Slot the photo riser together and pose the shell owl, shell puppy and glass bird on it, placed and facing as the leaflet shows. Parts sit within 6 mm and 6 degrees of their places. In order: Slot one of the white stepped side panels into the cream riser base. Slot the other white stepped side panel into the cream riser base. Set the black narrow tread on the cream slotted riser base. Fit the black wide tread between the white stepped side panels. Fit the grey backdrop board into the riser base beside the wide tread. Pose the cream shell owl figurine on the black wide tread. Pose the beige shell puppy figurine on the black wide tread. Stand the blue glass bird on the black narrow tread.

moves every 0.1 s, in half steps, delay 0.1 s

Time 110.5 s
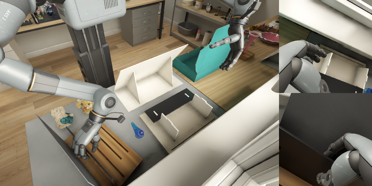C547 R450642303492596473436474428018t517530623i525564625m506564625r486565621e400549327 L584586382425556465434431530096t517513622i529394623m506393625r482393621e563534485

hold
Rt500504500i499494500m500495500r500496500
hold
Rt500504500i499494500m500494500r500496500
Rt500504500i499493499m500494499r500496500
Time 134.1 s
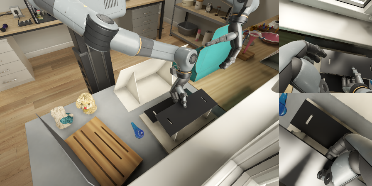C547 R549633354531560426461579547001t518535623i524554624m506551623r487551620e469550360 L581584384425563479435438545096t517513622i529394623m506393625r482393621e563533485

hold
R496506500
hold
hold
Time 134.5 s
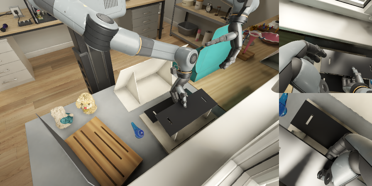C547 R549633354531560426460578548001t518535623i524554624m506551623r487551620e469550360 L581584384425563479435438545096t517513622i529394623m506393625r482393621e563533485

R497508501
R498510499
R498512499
R496514500
R495516502
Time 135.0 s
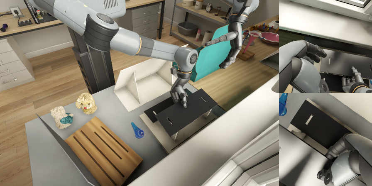C547 R549633354531560426461579548001t518535623i524554624m506551623r487551620e470550360 L581584384425563479435439545096t517513622i529394623m506393625r482393621e563533485

R494514504
R494514504
R493514506
R493516506
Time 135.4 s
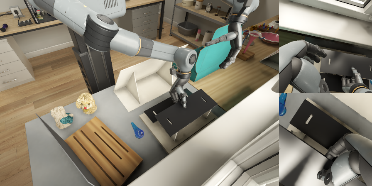C547 R549634354531559426461579547002t518534623i524554624m506551623r487550620e469550360 L581584384425563479435438545096t517513622i529394623m506393625r482393621e563533485

R494518504
R495518502508500506500
R495518502
hold
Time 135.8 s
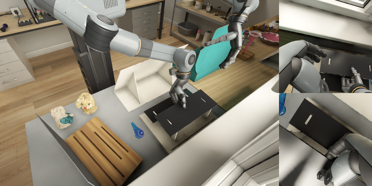C547 R549635354531558425462580546002t518534623i524554624m506551623r487550620e469551361 L581584384425563479435439545096t517513622i529394623m506393625r482393621e563533485

R496516500
hold
hold
R495508502e504494502
R495500502
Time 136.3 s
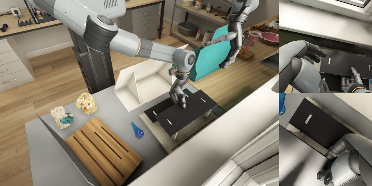C547 R549635354532558425462580546002t518534623i524554624m506551623r487550620e469551361 L581584384425563479435439545096t517513622i529394623m506393625r482393621e563533485

R498496499
R498496499
R498500499
hold
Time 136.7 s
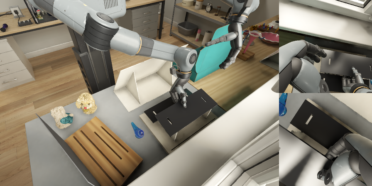C547 R549633354531560426461579547001t518535623i524553624m506551623r487551620e470549360 L581584384425563479435438545096t517513622i529394623m506393625r482393621e563533485

hold
hold
R496506498
R496508498
R496512498505500502500
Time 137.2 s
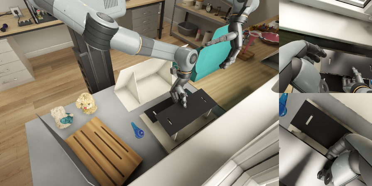C547 R549633354531560426461579548001t518535623i524553624m506551623r487551620e470549360 L581584384425563479435438545096t517513622i529394623m506393625r482393621e563533485

R496514498
R496514500
R495512502
R494512504
